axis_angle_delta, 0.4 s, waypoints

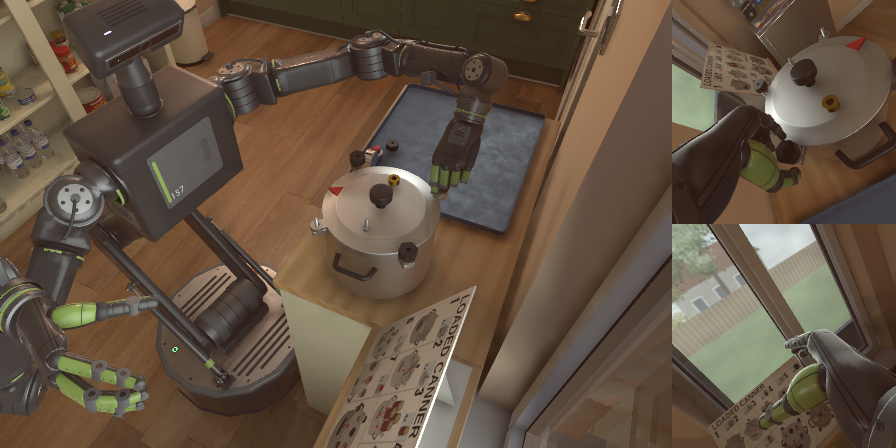R 477 -341 412, 69 68 -25, 72 -66 20, 96, tips 15 -12 123, 21 106 124, 4 106 125, -13 107 122, -28 104 102. L 549 276 191, 0 0 -100, -11 99 0, 29, tips 15 -16 124, 15 -77 125, 7 -43 74, -10 -40 66, -22 -39 60. Base. Camera 815 -396 898, -41 50 -77, 80 60 -4

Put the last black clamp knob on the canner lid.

right index: 0.0 0.0 0.0; ring: 0.0 0.0 0.0
left position: 0.0 -0.1 4.4; gripper: 2.9; thumb: 0.1 0.1 0.0; index: 0.0 0.0 0.0; middle: 0.0 0.0 0.0; ring: 0.0 0.0 0.0; little: 0.0 0.0 0.0
base: 0.0 0.0 0.0
